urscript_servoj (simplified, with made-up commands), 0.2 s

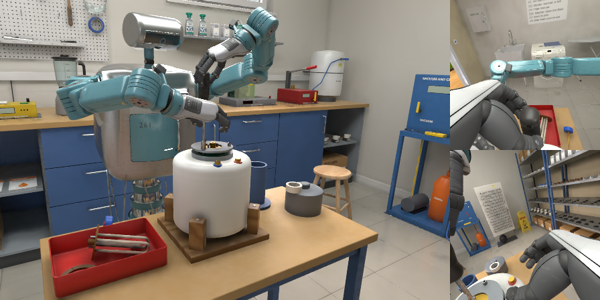R joints 98 15 -70 43 132 -75 -1, 596 -4 1091, -58 58 -57, 71 71 0, 46, tips 15 16 124, 21 77 126, 4 77 125. L joints 117 18 -74 56 132 -89 -5, 510 25 1202, -49 -22 -84, -42 91 0, 41, tips 16 -19 124, 21 -74 125, 4 -74 125. Torso joints 247. Base. Camera 1330 -410 1243, -82 51 -26, 52 85 3
right: servoj([1.7121, 0.2628, -1.2267, 0.7526, 2.3021, -1.3066, -0.0250])
right: rq_move(134)
right: set_thumb([0.015, 0.016, 0.124])
right: set_index([0.021, 0.077, 0.126])
right: set_middle([0.004, 0.077, 0.125])
left: servoj([2.0364, 0.3135, -1.2889, 0.9709, 2.2986, -1.5463, -0.0820])
left: rq_move(147)
left: set_thumb([0.016, -0.019, 0.124])
left: set_index([0.021, -0.074, 0.125])
left: set_middle([0.004, -0.074, 0.125])
set_torso([0.247])
set_base([0.000, 0.000, 0.0000])

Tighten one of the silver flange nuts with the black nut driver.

right: servoj([1.7093, 0.2625, -1.2277, 0.7544, 2.3012, -1.3043, -0.0255])
right: rq_move(133)
left: servoj([2.0547, 0.4369, -1.3382, 1.1920, 2.2577, -1.3630, 0.1327])
left: rq_move(148)
left: set_thumb([0.016, -0.018, 0.124])
left: set_index([0.022, -0.074, 0.125])
set_torso([0.248])
set_base([0.000, 0.000, -0.0002])
